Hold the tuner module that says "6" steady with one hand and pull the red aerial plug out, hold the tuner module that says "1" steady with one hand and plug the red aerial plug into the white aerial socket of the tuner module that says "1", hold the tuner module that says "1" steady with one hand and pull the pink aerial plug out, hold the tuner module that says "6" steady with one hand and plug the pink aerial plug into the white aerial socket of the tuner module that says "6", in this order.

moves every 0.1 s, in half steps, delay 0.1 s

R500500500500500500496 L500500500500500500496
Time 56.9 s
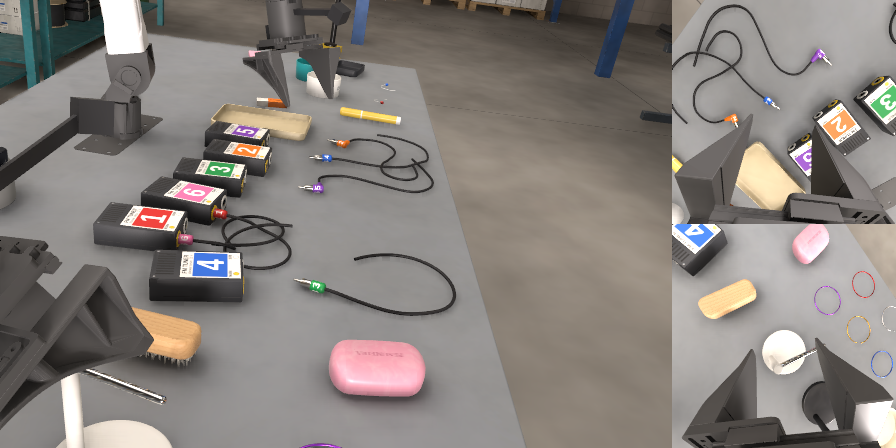C526 R467571342548585524580469449075 L497573499523597487415513449075

R501490504496494497500 L499498496500502498500
R502474511493484493500 L496496491499506496495
R502460523482466486500 L494494487499512494500
R499450536470448478500 L495492483500516492496
R497450555457428471500 L496492477500522490500
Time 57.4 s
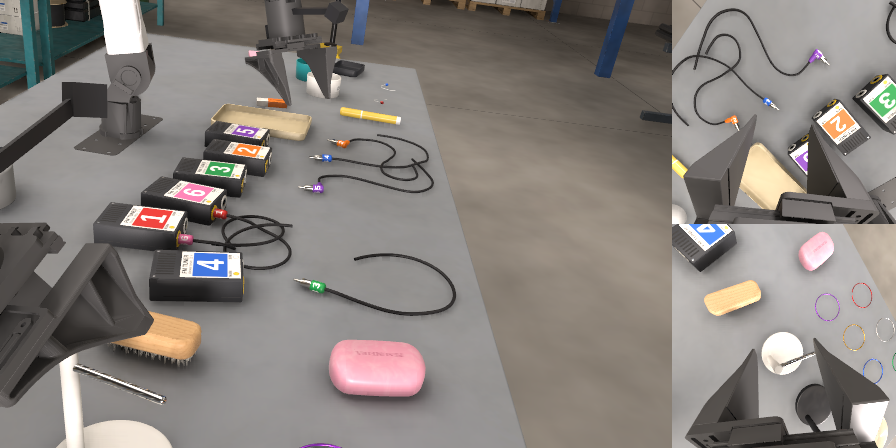C526 R467566347549584525586457474071 L496572498525596486412516455062

R496456573444412464500 L496490471500526488495
R494470584438402461500 L492490466501532486500
R489484587436398463500 L489488461503538482496
R490494582434398464500 L489488455504546480500
R490500580432398464500 L488490449506552479495
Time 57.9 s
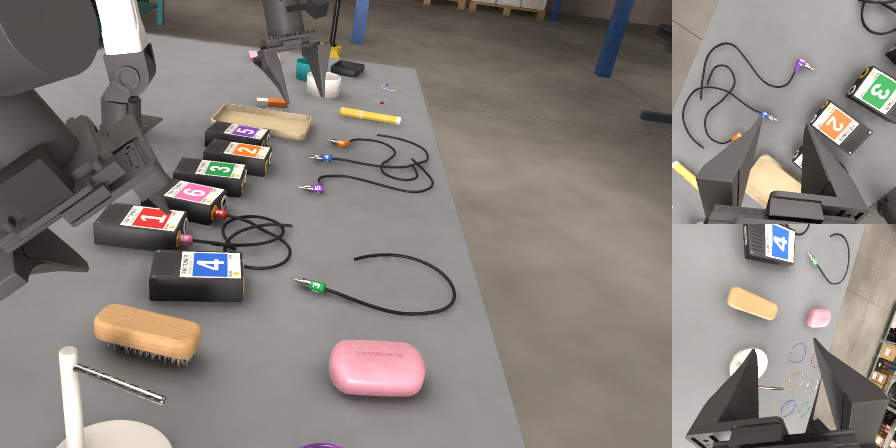C526 R465562364552582525563444553071 L495570491531593481406526478053

R493500576430400462500 L489492443508558479500
R494502574430402462500 L494490440511562478496
R494508572428402463500 L493492433512570478500
R494516572427402467500 L490496429515576476495
R492518572425404469500 L487500422516584479500
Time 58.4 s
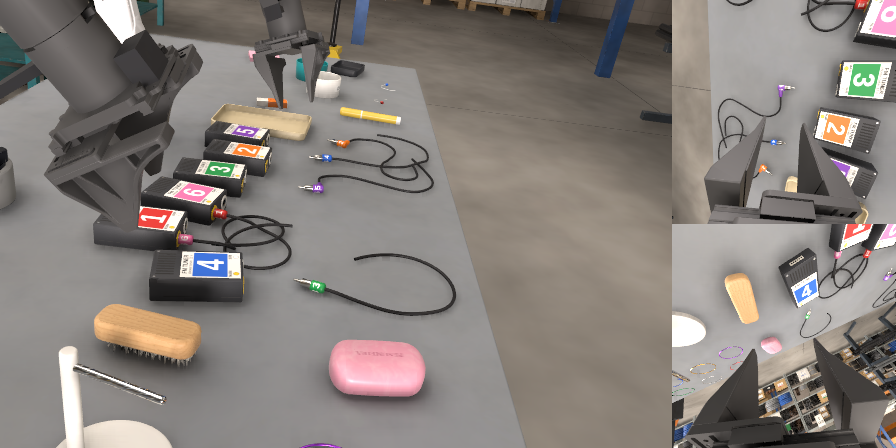C526 R464562382555580523486483597071 L492569477533591473413540529039

R492518574423404468500 L484504417518590483496
R494514580419406468500 L484508417517592487500
R499510586419406468500 L483510421514590491495
R499510587416408469500 L481514429511586496500
R497508587416410471500 L483516433510578502496
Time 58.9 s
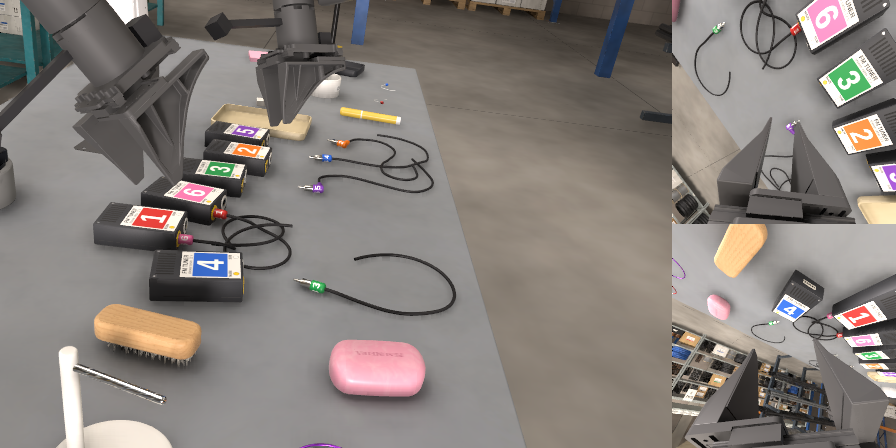C526 R463566400560579515427545551071 L488572460521591465458540581030

R496508591413412475500 L482518437507572505500
R496510595409412478500 L481520441504566509495
R495516597405414483500 L482522447502560511500
R491524598403416487500 L483524452500554510500
R490530602402418491500 L484524456498544510500
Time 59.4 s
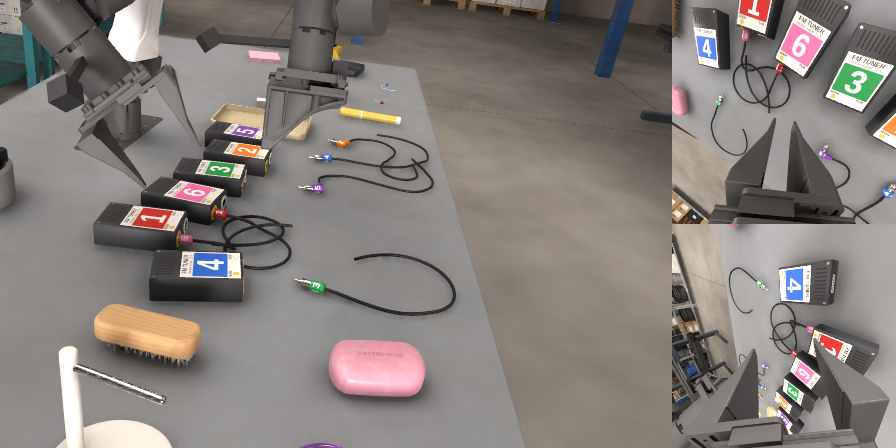C526 R461570421565576501432559455071 L484577448498593464502536593021

R489534606399420494500 L487524463498536510500
R489538606405428497500 L488522469498530508500
R489540598418440500500 L491520476499522506500
R491534576439456500500 L491516482499516506500
R493526554459472500500 L494512487497510504500
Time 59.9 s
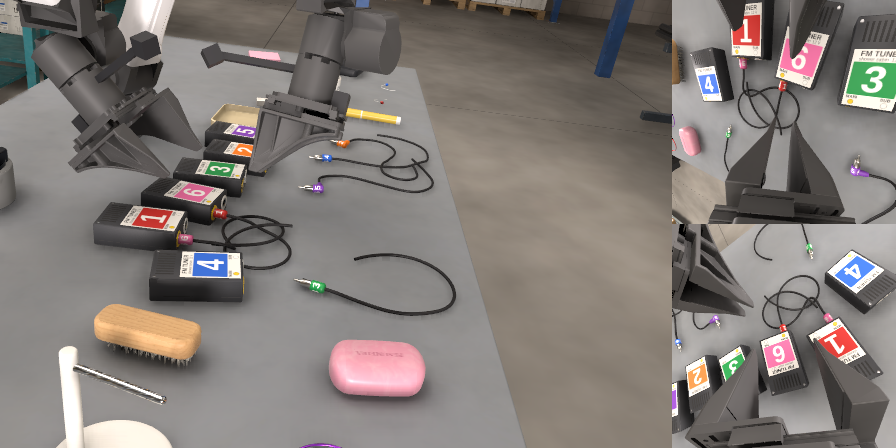C526 R460578443569572487472509404071 L482582442486593465520537591021

R496516532476484499500 L496508489497506504500
R497510518488492500500
hold
hold
hold
R502504500499500504500 L491504494496502499500
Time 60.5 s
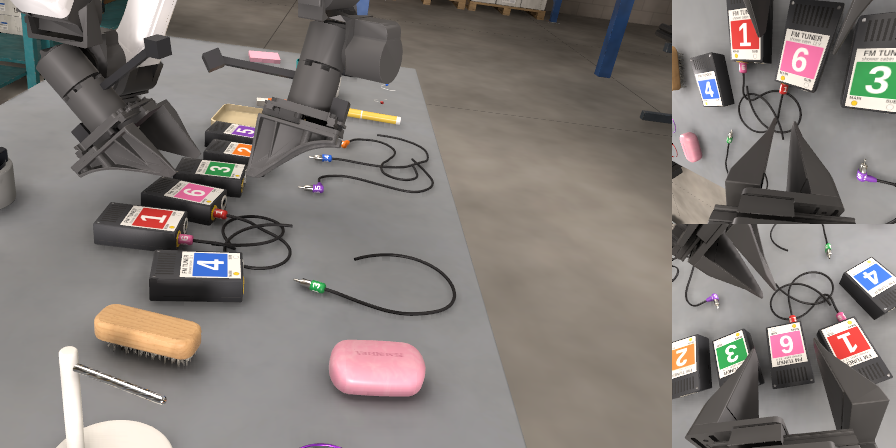C526 R459580446569571484478500403071 L481582441484592465521538590021

R503508495503500507500 L483508493494500499500
R501516496504500511500 L473516491492500498500
R501524494504500511500 L467520489490502498500
R504532493504500513500 L468524486487502495500
R504540493502498513500 L469530484486502497500
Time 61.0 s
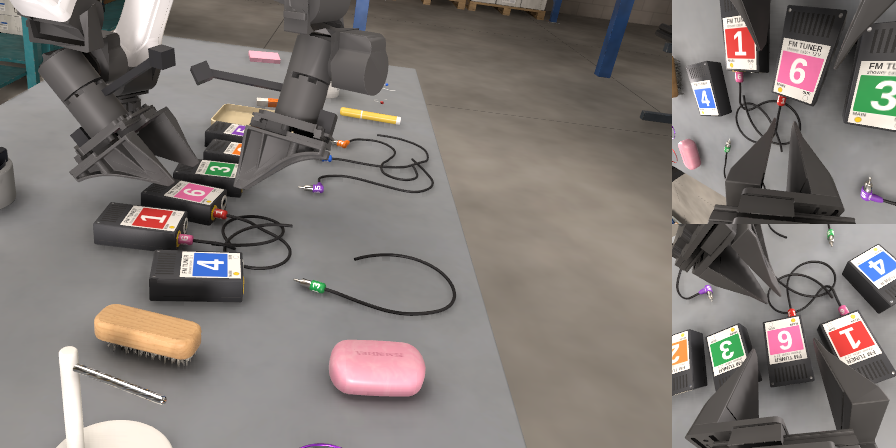C526 R459586445563576486478500403071 L476588440485591460522542588021

R503542495500498510500 L471538484492500500500
R501540496498500508500 L474544485497500504500
R501536496 L480540486
R501534494495500503500 L488534489502500502500
L489526494
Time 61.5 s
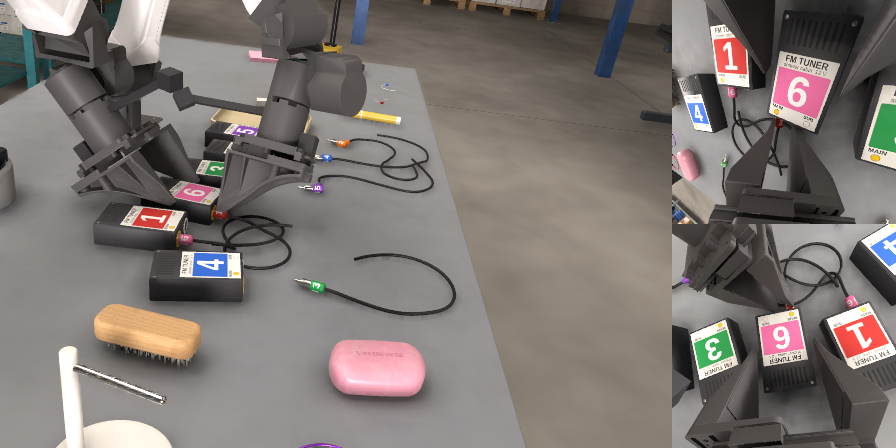C526 R459591445561578487478501402071 L473595437486589458522545587021

L490522500
hold
R501514494498500502482 L491516504504500503486
hold
hold
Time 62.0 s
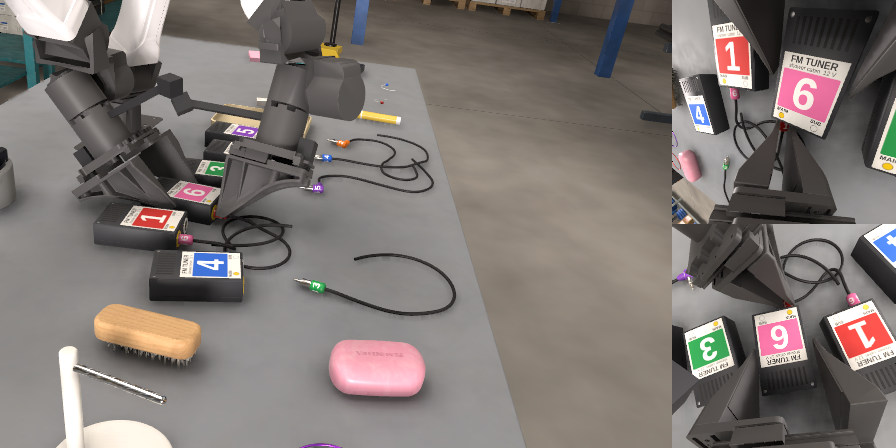C526 R459592445561578487478501402060 L473595435486589456522546586011

R502512492495500503500
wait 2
R465568479488498528490 L547506489495494485500
R427620465481498553500 L604490468487488465500
R392662448477500577500 L654470451476484444500
R360692436471500594500 L704448438466480422500
R342700434470498602500 L742424432459478406500
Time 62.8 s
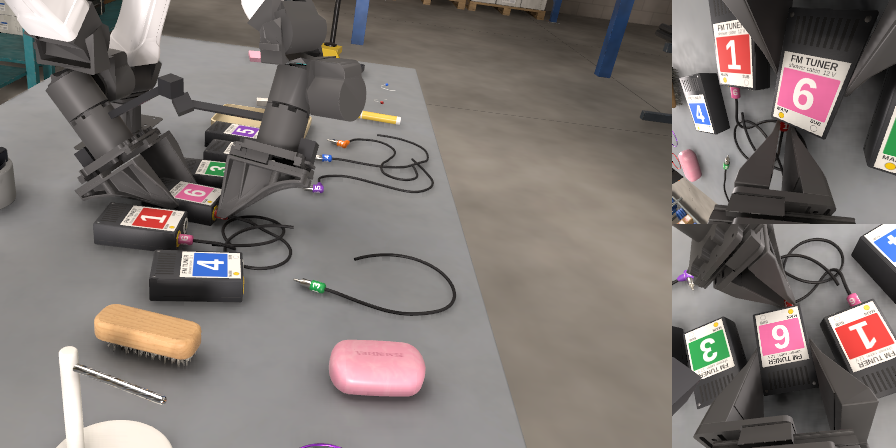C526 R458593445559580487479500402060 L475595435489589456521546586011

R334700435469498604500 L774400426454474391500
R333698436 L780388425453472389500
R341692438470498600500 L681408450
R380662448474498579500 L516496491503504507500
R422626460481500557500 L404566522530520567500
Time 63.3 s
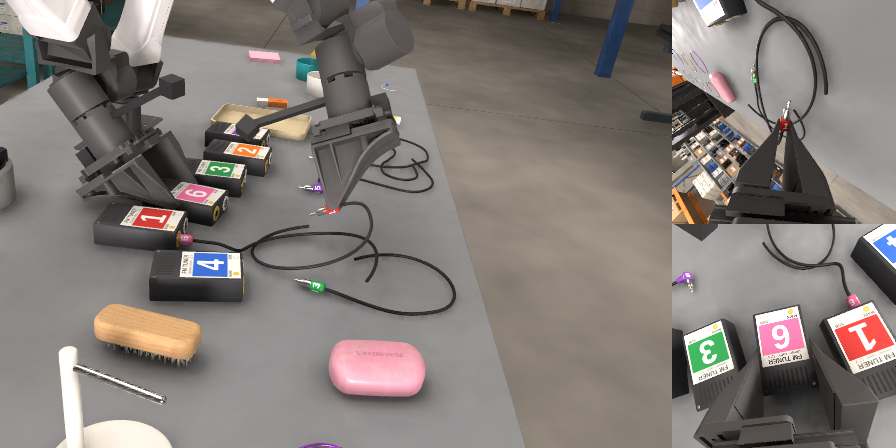C526 R458593445559579487479500402060 L509582426531574440534550580011

R445602469483498544500 L371576532536522585500
R460584476487498534500 L380552529530516573500
R462580478487498534500 L425518518518510544500
hold
R459580480487498534500
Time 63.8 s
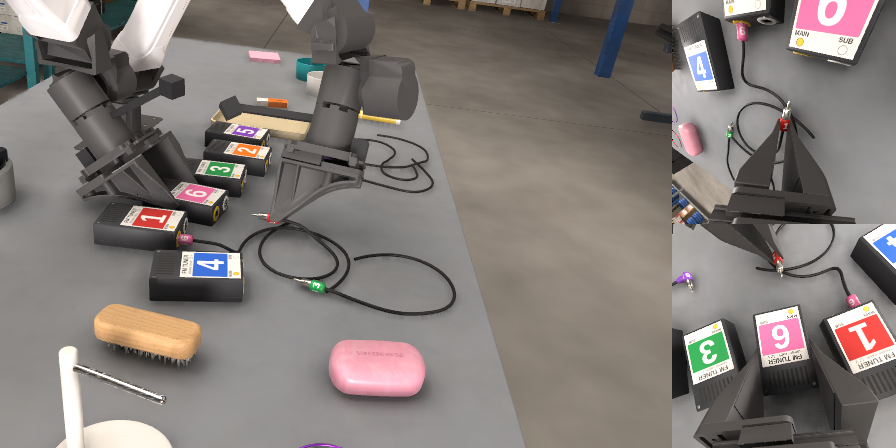C526 R459592445560579487478500402060 L488593433486589457520545587011

hold
R463574480488498530500
R482546488493498517500 L509502498502498500500
R499516494495500503510 L518500500504496501500
R501510496496498501509 L520494490506494499500
R498510498 L516486479
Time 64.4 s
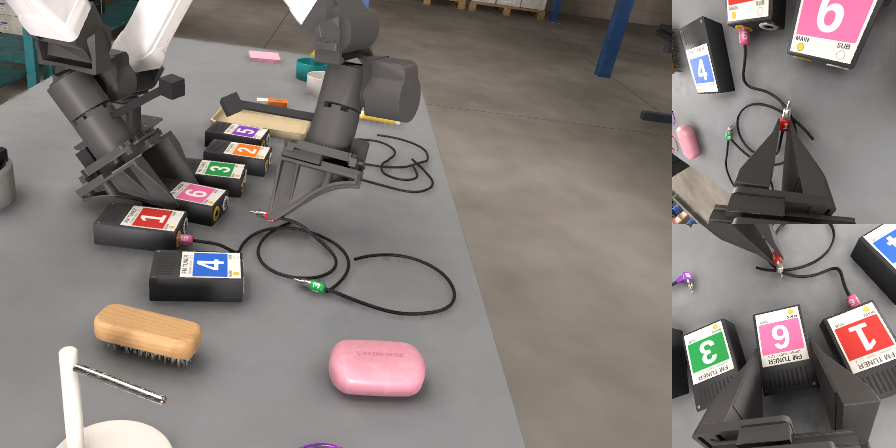C526 R460592445561578486477501403069 L490592432487590458519544588011

R497494504499498504500 L507478473503492496500
R498472508504500503500 L490474467501492496500
R500456508 L470482468503490496500
R498446508506498501504 L461486472501490494500
R493454495506494501500 L455492479501490494500
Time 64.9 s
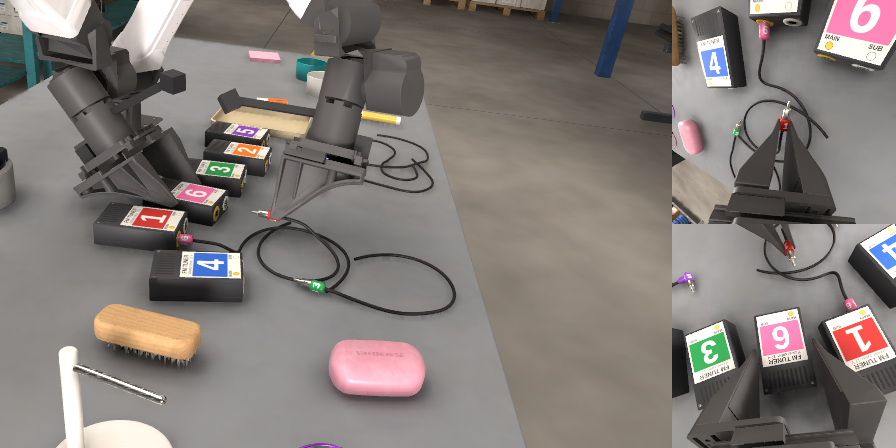C526 R460589445561578485478498402069 L488589426490591460513541590011

R485466475506490501500 L456498485499490494500
R475480452504484503500 L459504492501490496500
R468490437503480505500 L460508498501492496500
R466498432502480502500 L469508500501494496500
R470502433502480502500 L477506502501494496500
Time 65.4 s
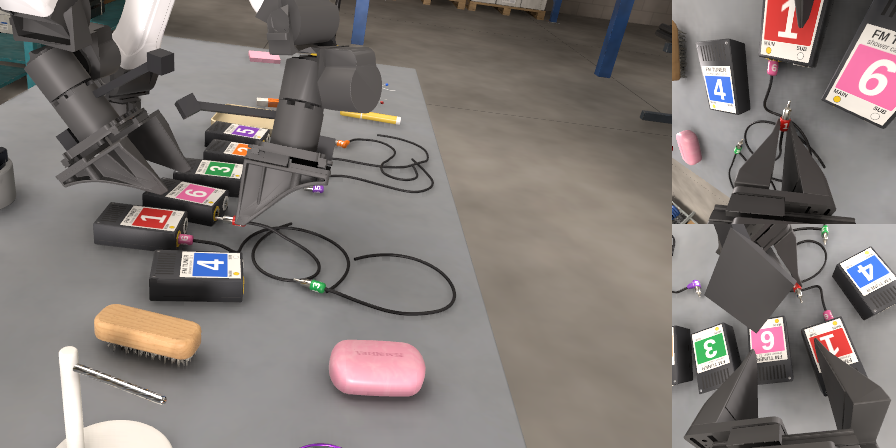C526 R455583434562579494489501401073 L478592424495592461508540591011

R475508440502482500500 L488500500
R479510449502484500500 L492496498498498498500
R486508469502488500500
hold
R494502499
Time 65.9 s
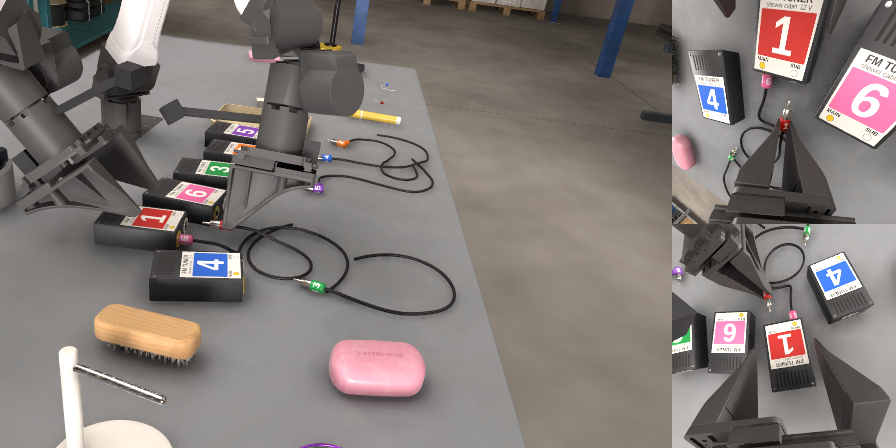C526 R452584424562578500498502400073 L476593425496592461506539592011

hold
hold
R494506499500500500500 L496494497
R495512497498500498500 L495496497498500500500
R493520496 L493496496
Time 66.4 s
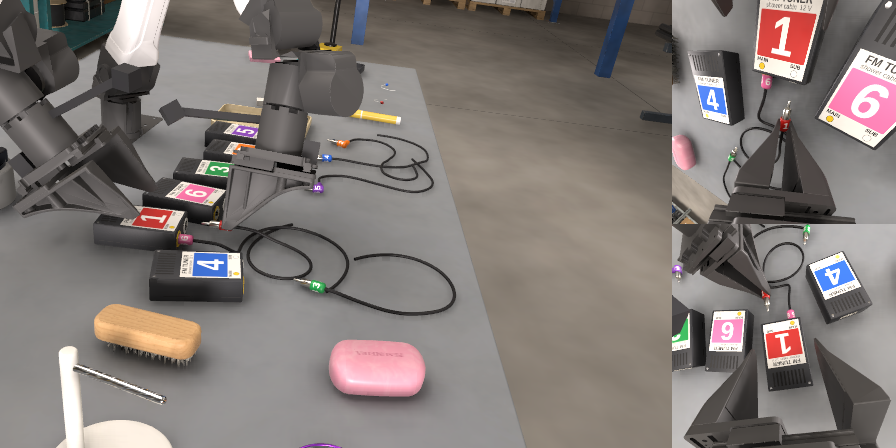C526 R452585424563578500498502400073 L476593425495592461506539592011

R494528499498502498500 L493496496496500501500
R496532499 L491496496
R500532500 L489496496
R500526498 L490494498
R500520500498500498480 L490494498498502502500
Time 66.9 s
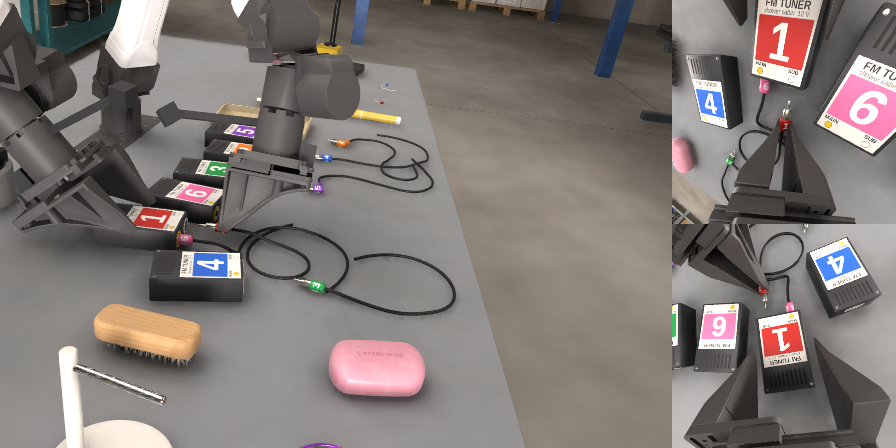C526 R451591425563578500497502400073 L474594425495592461506539592011

R498514498 L490492498
R499510496498500500500 L490492498
R494518491495500505500
R488528487494498509500
R486530487
R487530485492498509490
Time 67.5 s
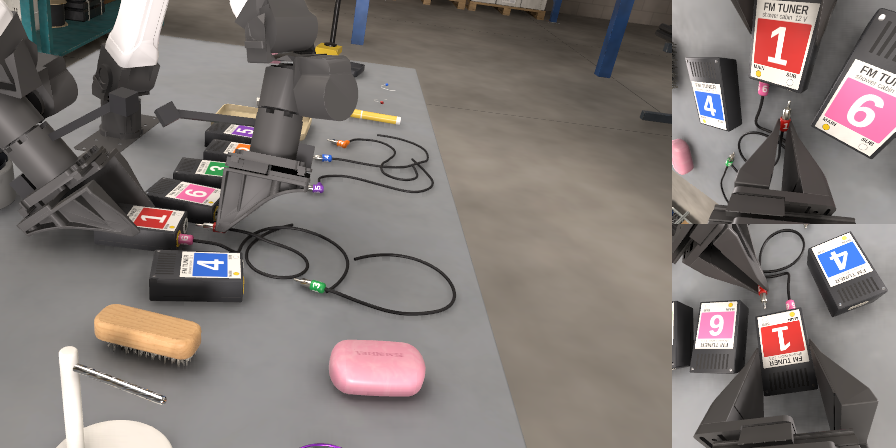C526 R451591425563578500497502400059 L474594425494592461506539592011

hold
hold
L490494500498500500500
L485496501500500498500
R485534483491498513500 L481498502
R483538482 L482496500
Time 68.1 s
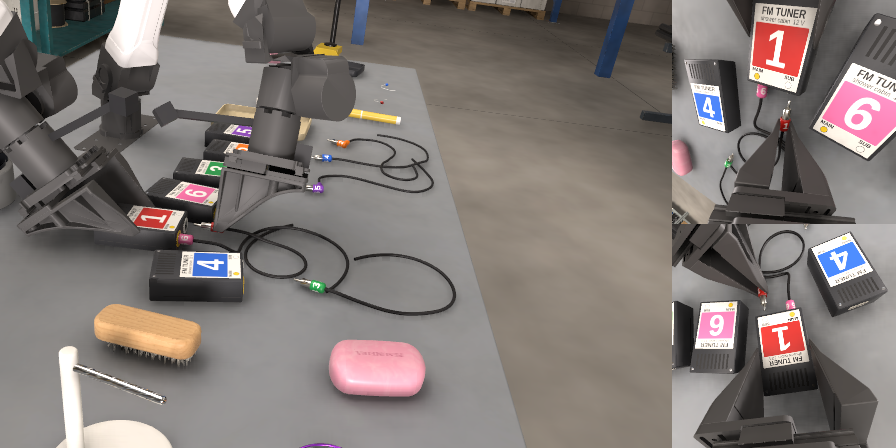C526 R451591425563578500497502400059 L472594425494592462506539592011

R479542482489498514500 L482494500
R478544477489498516500 L484492499
L488496500
L492498500498498498500
L494500501
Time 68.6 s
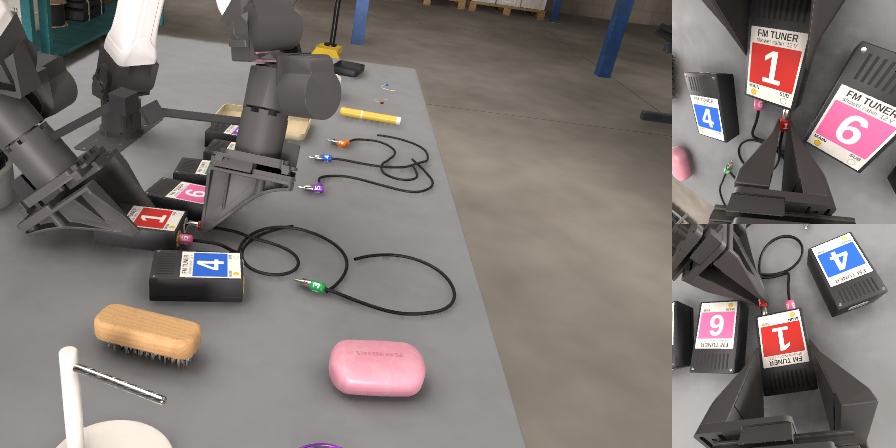C526 R451592425563578500498502400059 L469594425494592462506539592011

hold
L496498499
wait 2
L498498498500500500500
L501500494502500502500
L502500492
L500500490502500500500
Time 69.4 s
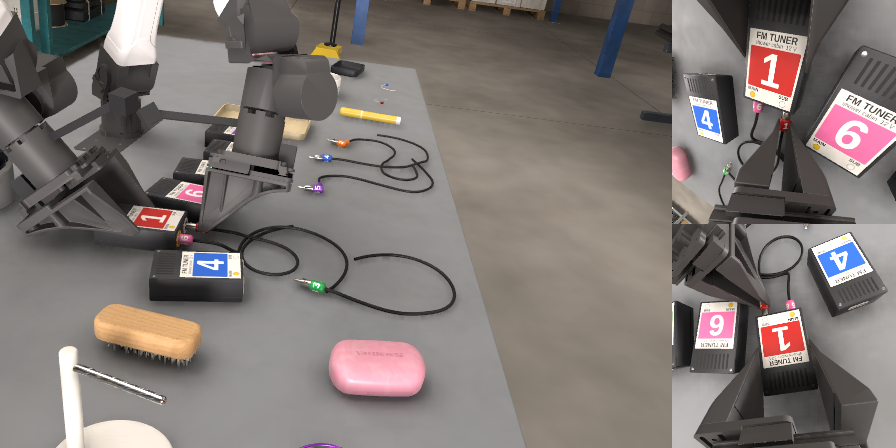C526 R451592425563578500498502400059 L469595425494592461506539592011

hold
hold
R455584448477500536500 L442500517508506522500
R437614426467500553500 L384496540516512542500
R445610428468502549500 L335490559523514562500
R460598435472504539500 L303484577530516577500
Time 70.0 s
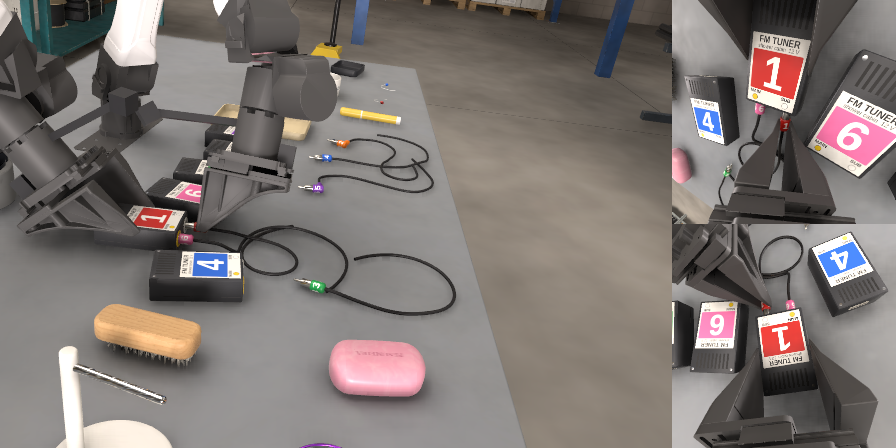C526 R451592425562579499498501400059 L466594425491592462506539592011

R469588439475506534500 L270476591537518593500
R480582437476508530500 L250468601541520602500
R482582435476508528500 L245466603542522606500
R483584433476510530500 L269468595540520598500
R467596428472508539500 L342484567528516567500
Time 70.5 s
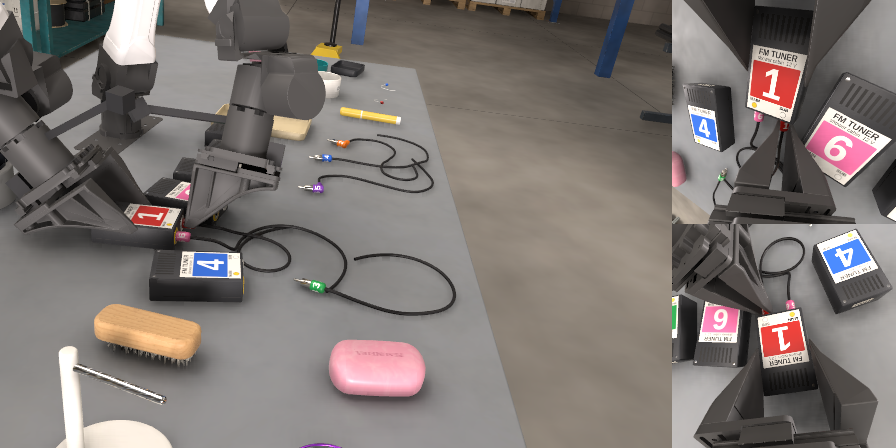C526 R450592426562578501499501400059 L462594427490592462504538592011

R451606427470504547500 L424502536513510529500
R460584445476502538500 L503498507499500496500
R472558464485502526500 L563490482491494472500
R485538475491502515500 L548492485492496480500
R496524481493504507500 L516496493495500493500
R495522483495502505500 L504496493497502495500
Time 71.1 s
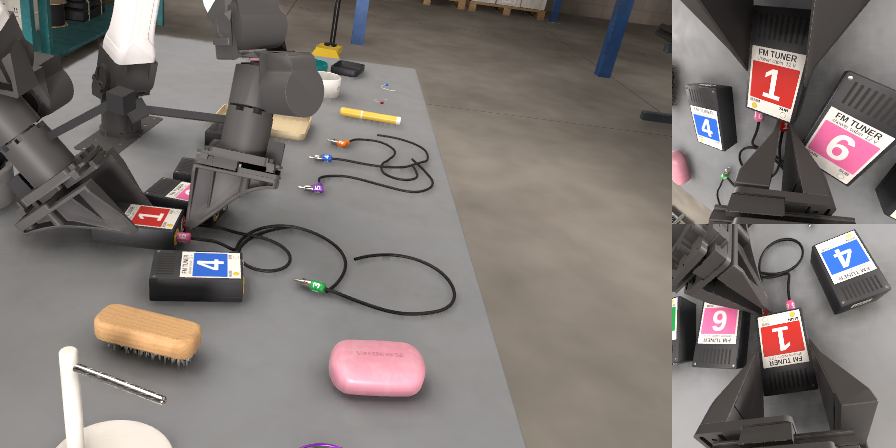C526 R451591425563578500498502400059 L465594426494592461505539592011

R495524485495502507500 L507498495499502496500
hold
hold
L507498495499502496510
L507498495499502496507
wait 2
L508498500499500496500
L511488504
L513476507498500498500
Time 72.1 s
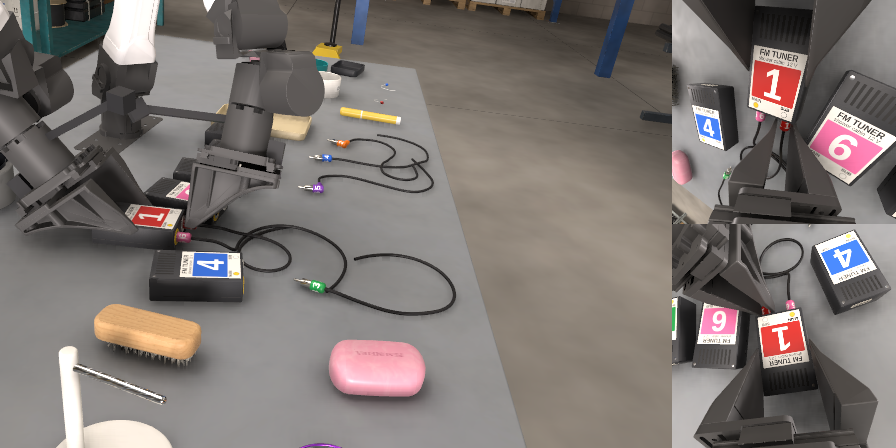C526 R451591425563578501498502400059 L465594426494592461505540592018

L512462511
L513452509495500497504
L513454496488502498500
L510464482484502501500
L501482465483502505500
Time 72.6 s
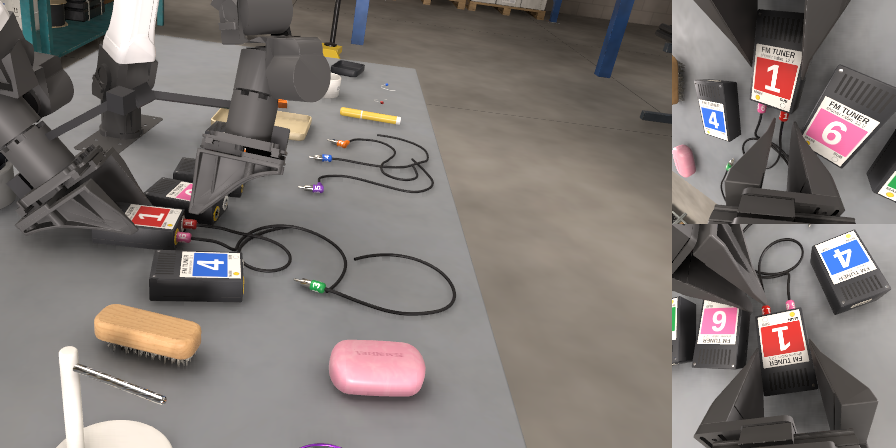C526 R451591425563578501498502400059 L467588427493591458504542591022

L492500456482504507500
L490520459484504509500
L486536467488504510500
L486540477
L487540485499500504500
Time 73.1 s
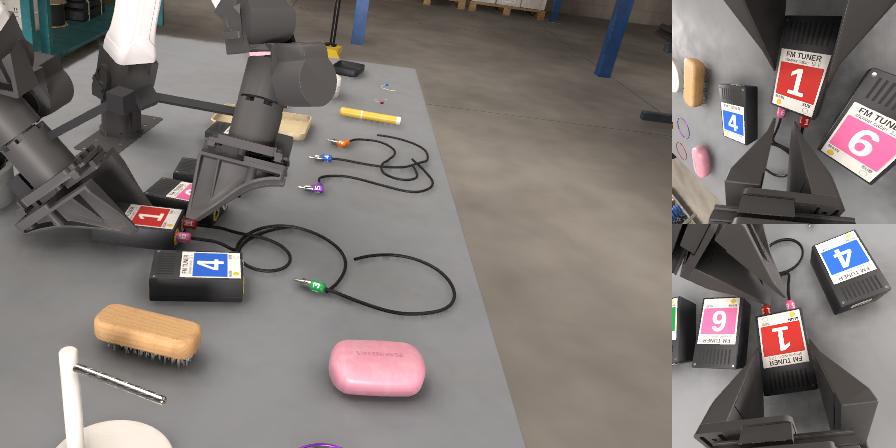C526 R451591425563578501498502400059 L465591420488585449504552585022

L488532489
L489528492
L493522495
L495518497
hold
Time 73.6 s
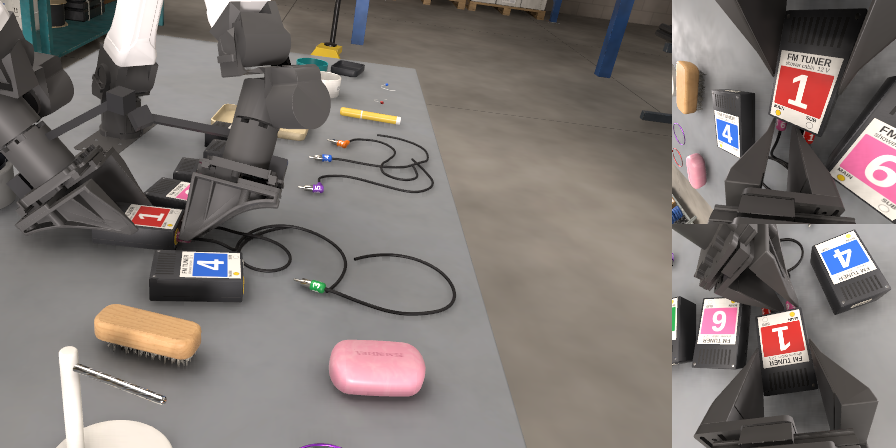C526 R451591425563578501498502400059 L464595417488585448504552585022

L494514501504500503485
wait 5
R463564462482500529500 L542504492499492485500
R432604440471496551500 L592490479490484467500
R400636409459498571500 L641472469483476450500
R372660383450498590500 L691452462477468432500
R360668374446498597500 L732432458471462419500
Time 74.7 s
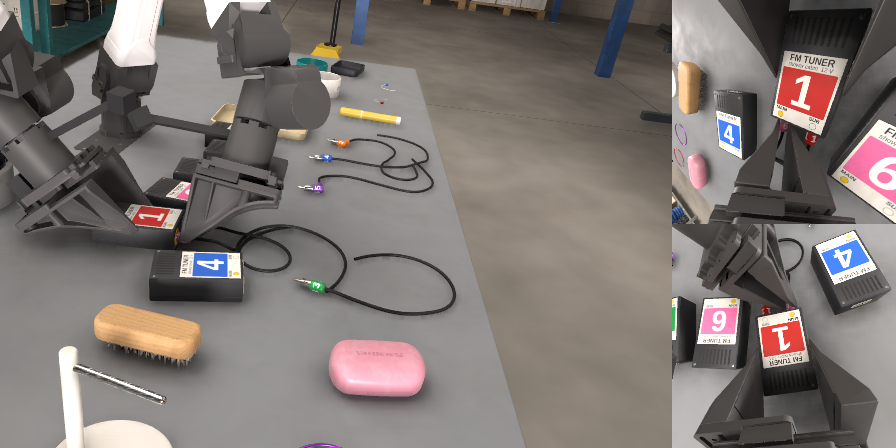C526 R449593425561579501500501400059 L467595418490585448504553585011

R353666375446498599500 L766412453468454406500
R354664373446498599500 L778400453466450404500
R361656379448498596500 L724406459
R397632404459500575500 L545478487496502497500
R434606430469500553500 L411550505521534557500
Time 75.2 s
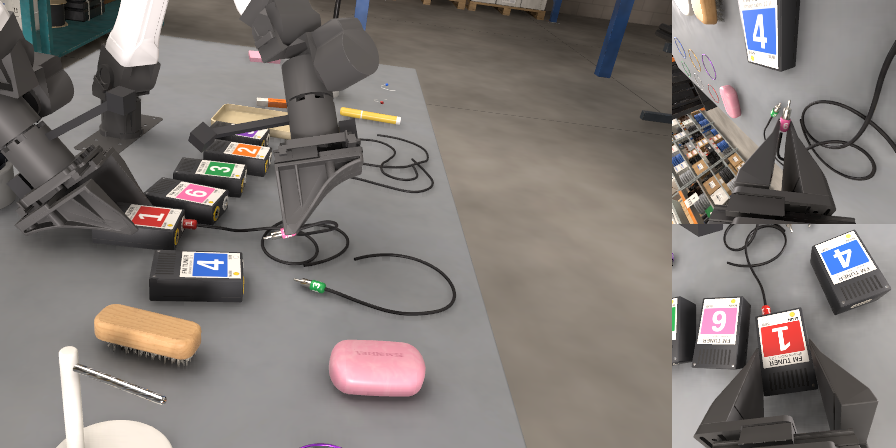C526 R449593425561579501500501400059 L500583412529573439510562578011

R454586444476500540500 L377564514526538572500
R466572455482500531500 L395544518521526559500
R466568457482500529500 L438516512512514533500
L475502501504506513500
hold
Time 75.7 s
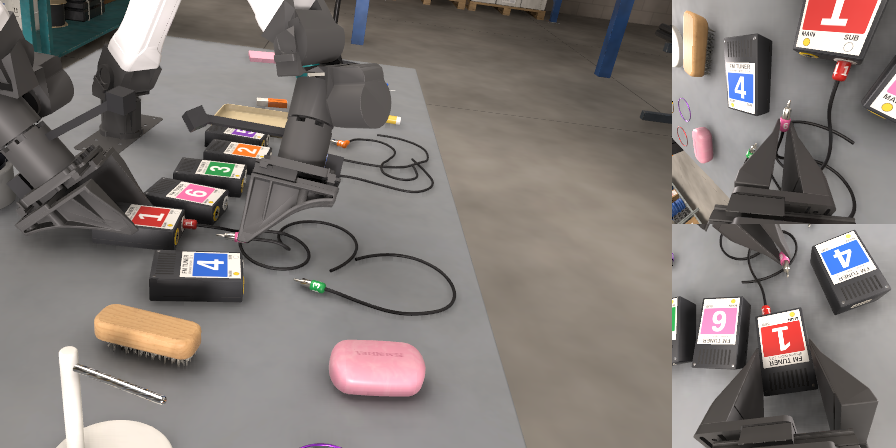C526 R450592425563578501499502400059 L480592416488585449503552585011

hold
R485540471489502514500 L504482499496504499500
R502516482496504501514 L509466506495504497500
R505512485496504499500 L507460516496506497500
R503512486498502502500 L508462530496508497500
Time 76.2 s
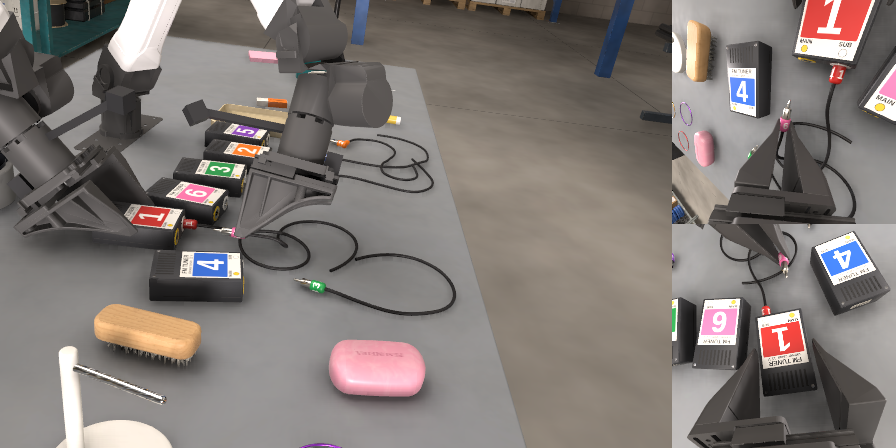C526 R451591425564577500498502400073 L481590418487585449505552585011

R499500494500502502500 L508470544498510500500
R499482504502500502500 L506478554498512500500
R498462508504500503500 L507484556498512500500
R502450513 L507490558498512500500
R506456522506506501500 L504506562499512504500
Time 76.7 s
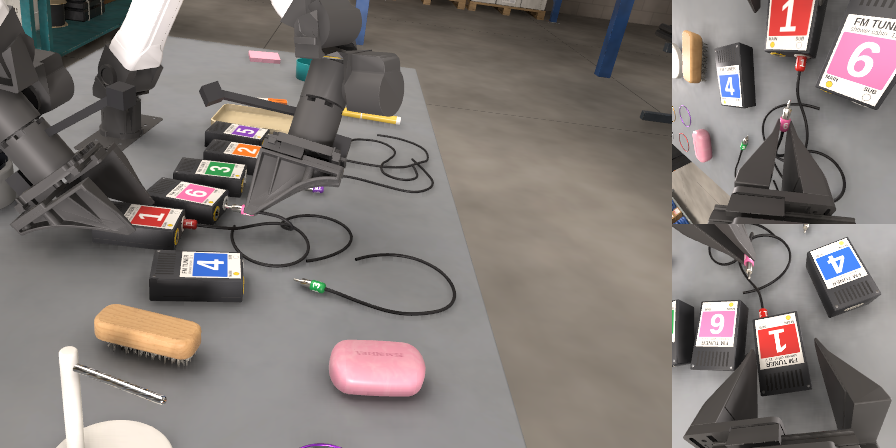C526 R451586425563577499498501400073 L483589431482585451514551585011

R510470533502510500500 L500518563503512507500
R515480548500514502500 L501520557501512506500
R519486559498516502500 L501522549501510506500
R523494568498518500500 L499528535501508506500
R525500568498520500500 L498530522501506504500
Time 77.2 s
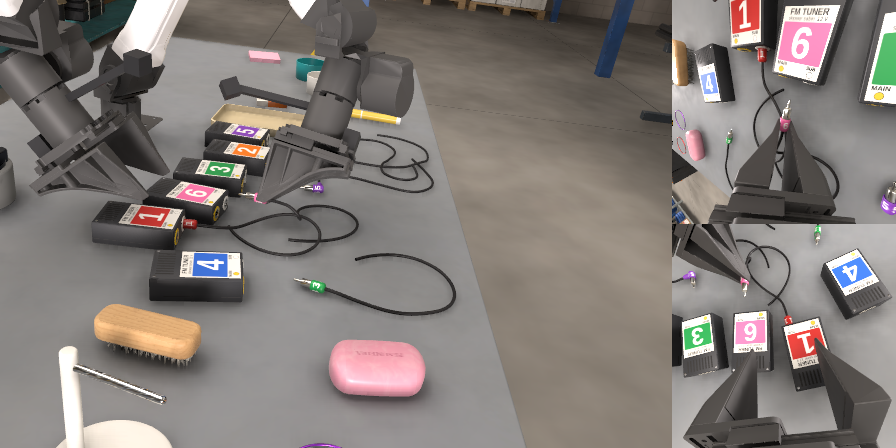C526 R454582436562578494488502401073 L485591441478586453520551584011

R525508560498518500500 L496522511
R521510547498516498500
R515508527
hold
hold
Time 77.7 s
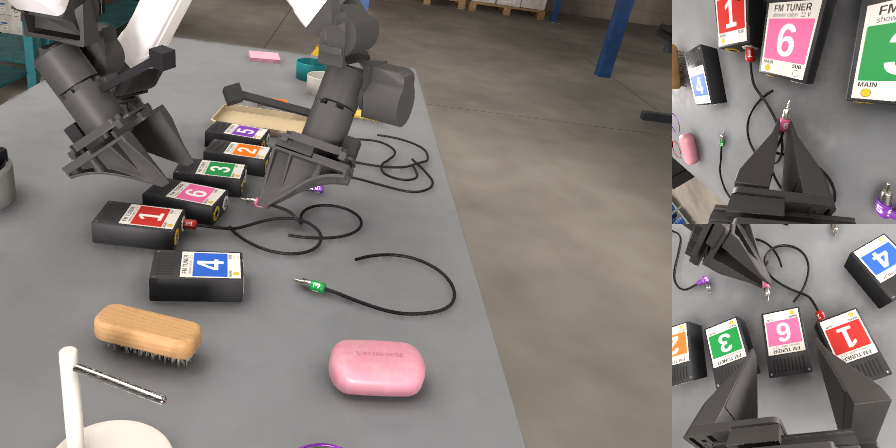C526 R457584446561578488480501402073 L485593442477586454521550584011

hold
R507510495498502500500 L499502504498498500500
R506520491496500499500 L499496504
R506530491 L499496504498498498500
R504538491494500499500 L497496504498496498500
R505538493 L497498505499496496500
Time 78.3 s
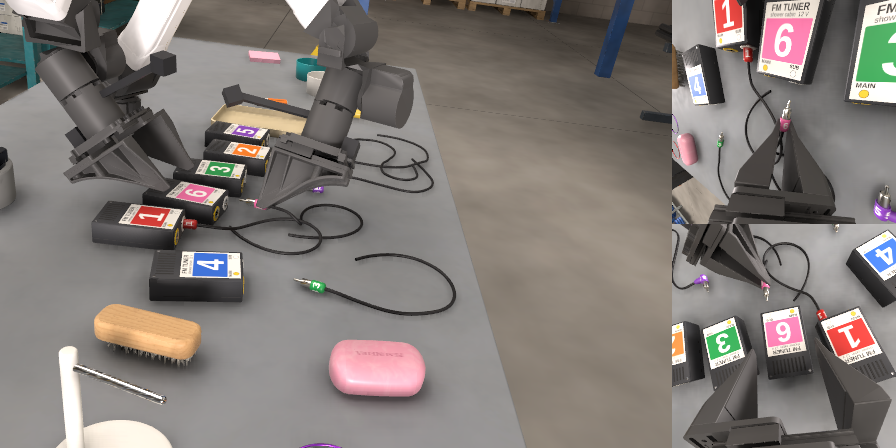C526 R457588446561578488480501402073 L484594442478586454520550584011

R505534493 L499498506
R505528493496500497500 L499498504499498494500
R505524493496500497480 L495498503
R505518493 L493498503
R504516493496500499500 L494496501
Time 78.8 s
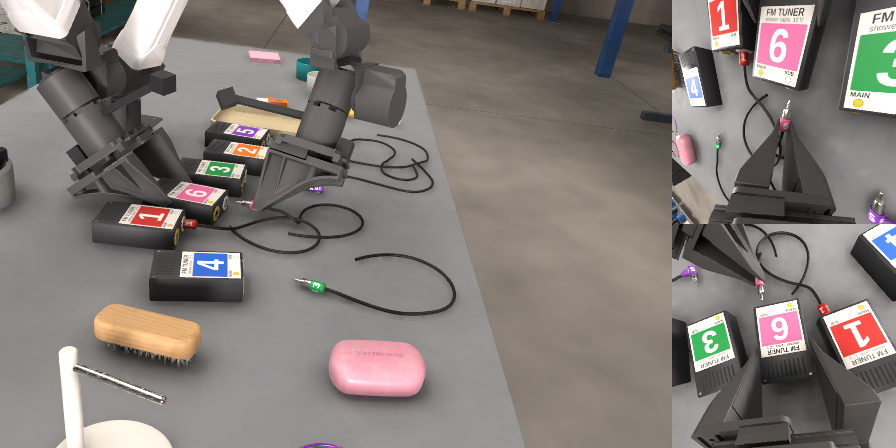C526 R457591446562578488480501402059 L483595443479586453520551584011

R498526489493498505500
R493538486492498509500
R493540486492500511500 L500496500
R493538484492500511490
hold
hold
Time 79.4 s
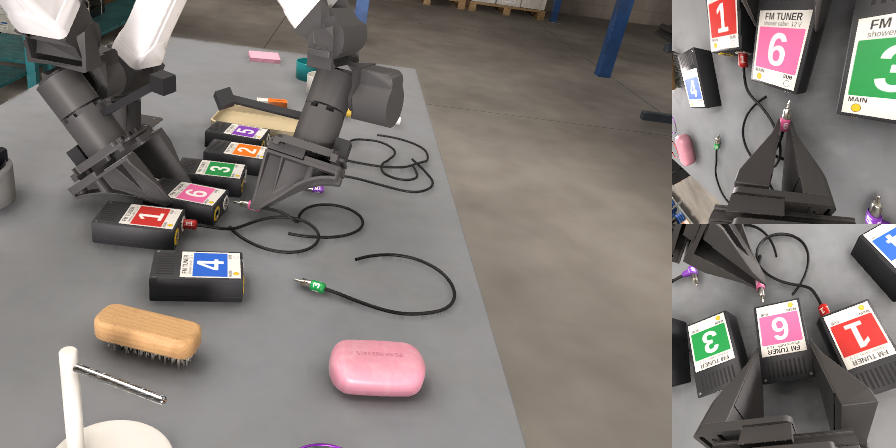C526 R457591446562578488480501402059 L482595443479586453520551584011

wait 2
L496496499499500496500
L490496498
R491544484491500513500 L486496499
R487546483491500515500 L484496501
R485550483 L483496503
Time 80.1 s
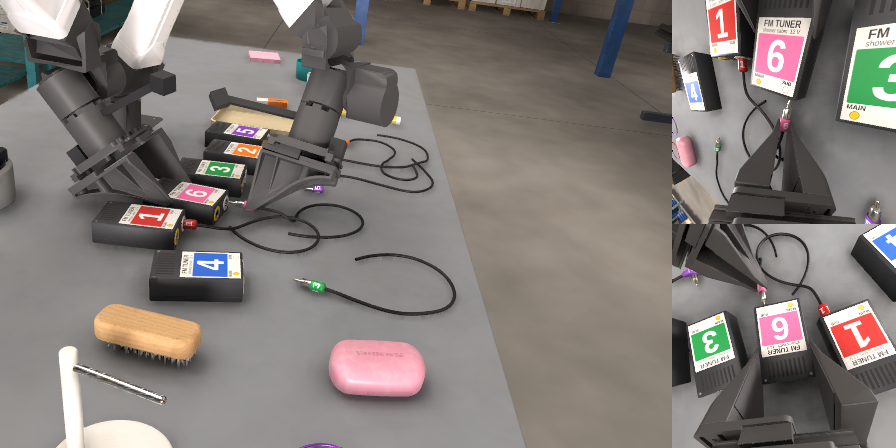C526 R457591446562578488480501402059 L480595443480586453520551584011

R483554480491500516500 L483496503
L487498502
L491500502
R484554478489500516500 L493500503
L491502502
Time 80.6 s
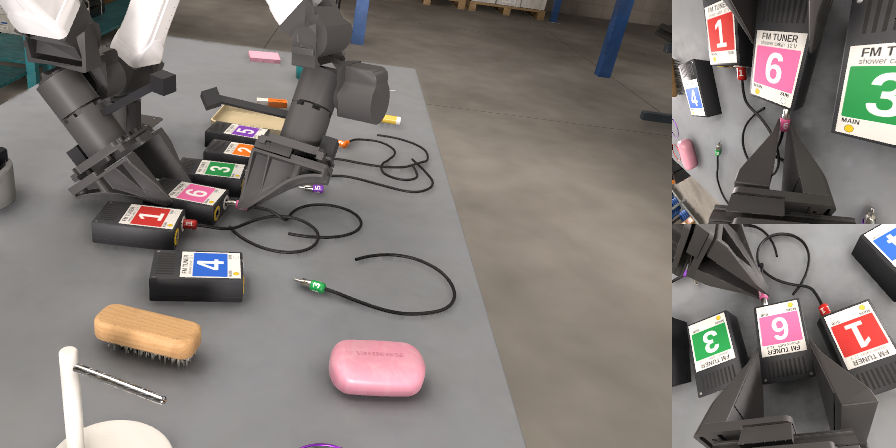C526 R457591446562578489481501402059 L478595443481586452521551583011

hold
hold
R463602452480502537500 L439498519512502523500
R447640428473506554500 L387492537521504547500
R458636424474508550500 L340480556530506567500
R474624426473510542500 L309466570537508583500
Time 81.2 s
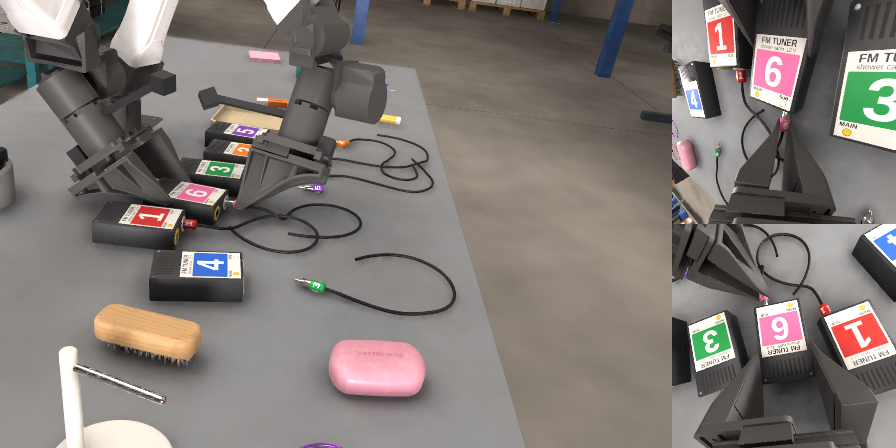C526 R457592446561579489481501402059 L475595444477586454519551584011

R486614424475512536500 L277452585546508599500
R497608422475514532500 L259440595552508610500
R499608420475516532500 L265432594552506610500
R499610420 L281436587549506603500
R483622423473514542500 L346462559533504570500
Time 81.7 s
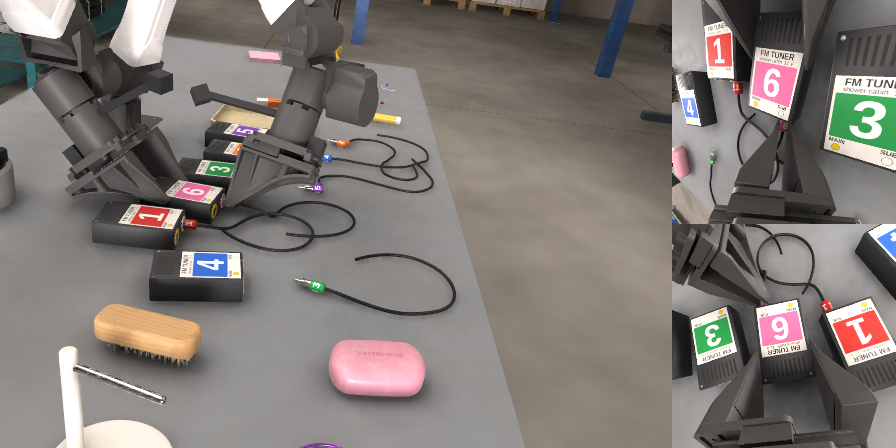C526 R456592446561578490483501402059 L471595446474586455518550585011

R465626430476510548500 L423488530515502529500
R467598449482506537500 L498490502499500494500
R478566467487504524500 L551488481489498471500
R491544472491504515500 L538490485492500480500
R500530478493504507500 L505494497497502495500
